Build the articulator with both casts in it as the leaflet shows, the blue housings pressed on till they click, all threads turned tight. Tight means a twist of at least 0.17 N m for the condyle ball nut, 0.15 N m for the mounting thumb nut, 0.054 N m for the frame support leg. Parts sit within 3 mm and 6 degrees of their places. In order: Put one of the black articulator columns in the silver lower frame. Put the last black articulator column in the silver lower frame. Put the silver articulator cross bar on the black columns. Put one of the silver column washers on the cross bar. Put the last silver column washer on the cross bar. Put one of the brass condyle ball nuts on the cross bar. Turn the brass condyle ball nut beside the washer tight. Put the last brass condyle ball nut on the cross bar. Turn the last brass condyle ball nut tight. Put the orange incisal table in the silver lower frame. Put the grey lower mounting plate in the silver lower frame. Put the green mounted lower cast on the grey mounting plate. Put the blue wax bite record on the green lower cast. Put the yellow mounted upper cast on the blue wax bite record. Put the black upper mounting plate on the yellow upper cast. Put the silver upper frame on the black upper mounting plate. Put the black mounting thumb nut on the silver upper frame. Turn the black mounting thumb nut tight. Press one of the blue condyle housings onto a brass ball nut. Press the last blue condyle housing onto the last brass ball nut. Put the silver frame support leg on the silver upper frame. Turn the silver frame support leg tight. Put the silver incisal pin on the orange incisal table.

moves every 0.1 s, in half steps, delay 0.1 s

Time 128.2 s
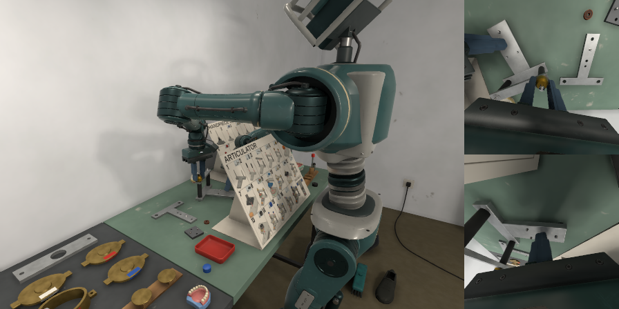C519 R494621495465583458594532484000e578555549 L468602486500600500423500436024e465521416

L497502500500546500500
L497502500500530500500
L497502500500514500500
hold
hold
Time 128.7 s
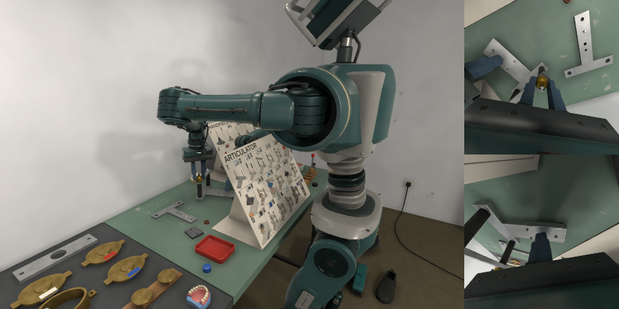C519 R494621495465583458594532484000e578555549 L468602486500600500406500466024e465522415

hold
hold
L497502500499500498510
L497502500499500498506
hold
hold
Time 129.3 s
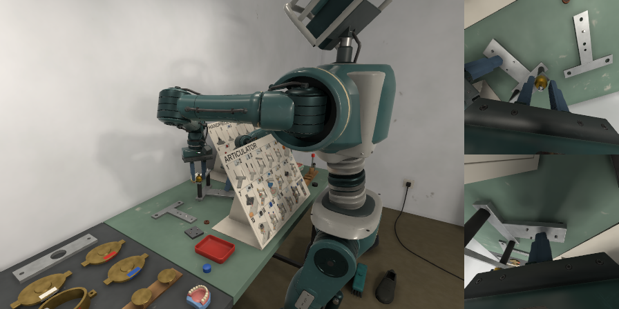C519 R494621495465583458594532484000e578555549 L467602486500600500406500466030e465522415

L498502501500492500500
L498502501500476500500
L498502501500452500500
L498502501500426500500
L498502501500408500500e500490503
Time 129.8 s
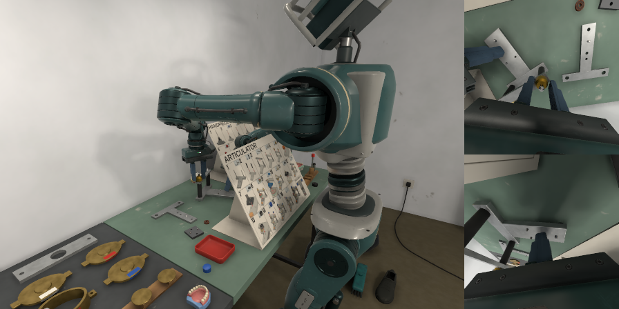C519 R494621495465583458594532484000e578555549 L468602486500600500419500442030e465522415

L498500501498404501500
L498500501498402501500
L498502501500402500500
L498502501500402500500
L498502501500402500500
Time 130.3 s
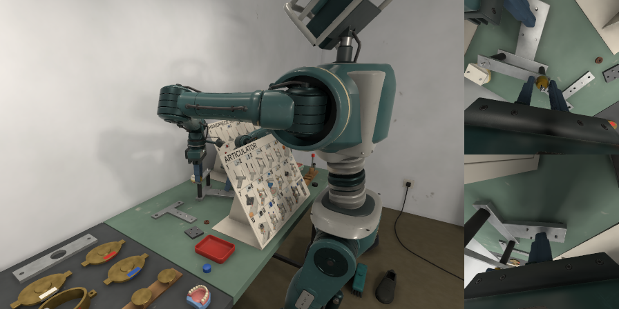C519 R494621495465583458594532484000e578554549 L468602486500600500507500400030e466520416

L498502501500402500500e501492502
L499502498500402500500
L498500501498404501500
L498500501498402501500
L498502501500402500500
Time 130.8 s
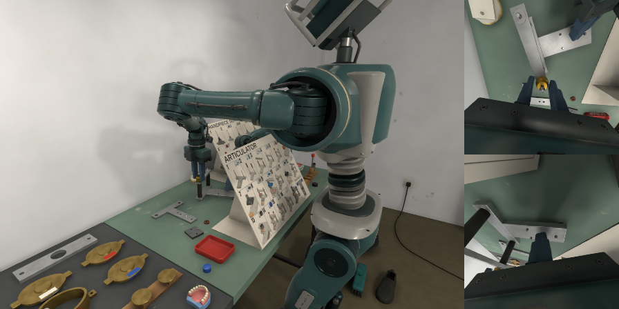C519 R494621495465583458594532484000e578555549 L468602486500600500585500447030e466519417

L498502501500402500500e501492502
L497502500500402500500
L498502501500402500500
L498502501500426500470
L498502501500466500500
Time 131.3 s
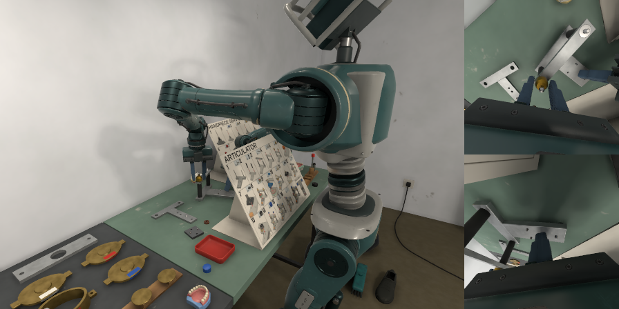C519 R494621495465583458594532484000e578555549 L468602486500600500595500531027e466517417

L497502500500514500500
L497502500500560500500e501498504
L497502500500588500500
L497502500500596500500
L497502500500596500500
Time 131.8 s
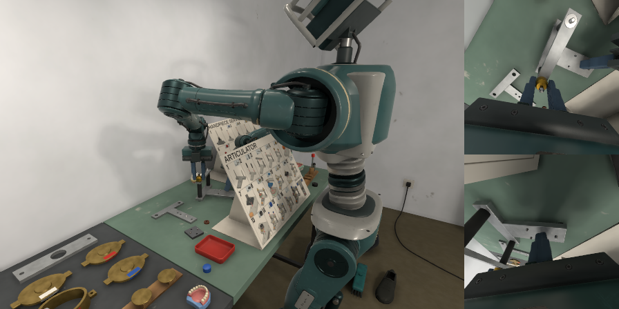C519 R494621495465583458594532484000e578555549 L468602486500600500599500486024e466517417

L497502500500596500500
L496502501500598500500
L497502502500598500500
L497502502500596500500
L497502502499596498500e501498502
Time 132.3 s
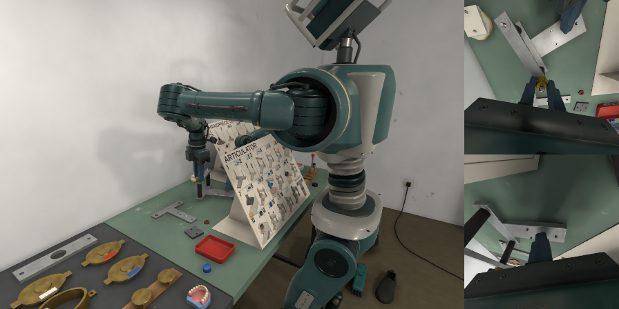C519 R494621495465583458594532484000e578555549 L468602486500600500548500412023e466520416

L497502502500598497500
L498502504502600499500
L498502504500600500500
L500502503500600500500
L500502503502586499500
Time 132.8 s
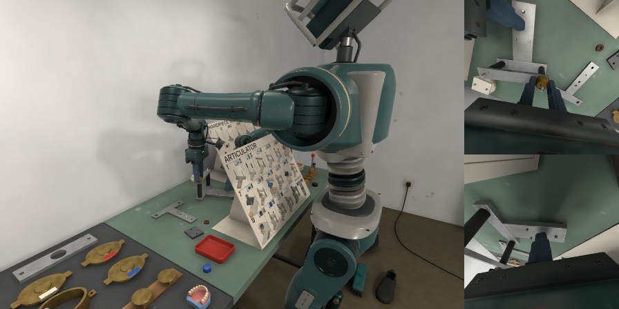C519 R494621495465584458594532484000e578555549 L468602486500600500460500408024e465521416

L498502501500560497500
L498502501499536498500
L498502501500518500500
hold
hold
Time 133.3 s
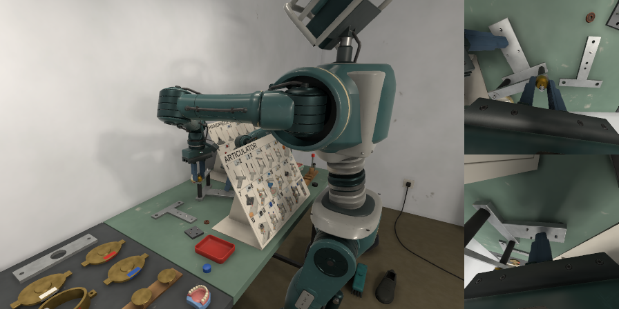C519 R494621495465583458594532484000e578555549 L468602486500600500428500431024e465522416

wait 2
L498502501500528500500
L498502501500554500500
L500502500500552500500
L500502500499540498500
L498502501499522498500
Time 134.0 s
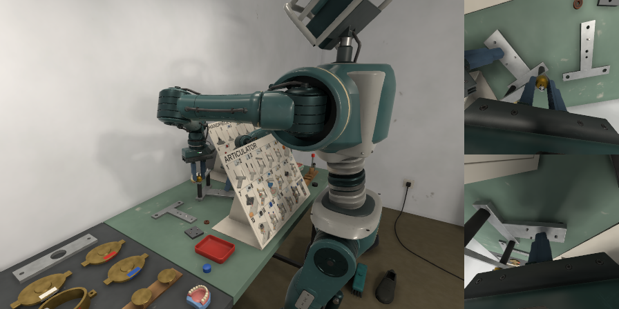C519 R494621495465583458594532484000e578555549 L468602486500600500411500454024e465522415

L498502501500508500500
hold
hold
hold
L498502501500500500510
hold
